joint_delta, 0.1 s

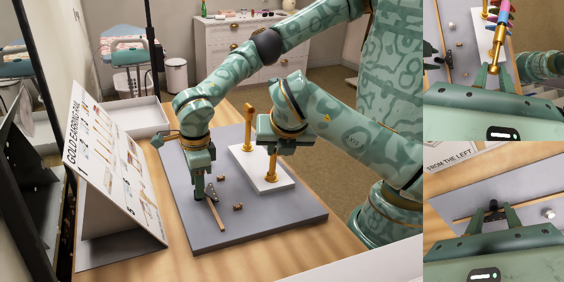R joints 69 10 -79 46 -140 93 14, 570 -122 900, 0 0 -100, -10 -100 0, 43. L joints 52 14 -56 92 110 -106 -18, 403 -40 1015, -23 -52 -82, -91 41 0, 24. Torso joints 425. Base. Camera 732 465 1387, -28 -81 -51, -94 34 -2

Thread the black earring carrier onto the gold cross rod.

R484482504459502470492500 L499500501500500501499490 B500500500
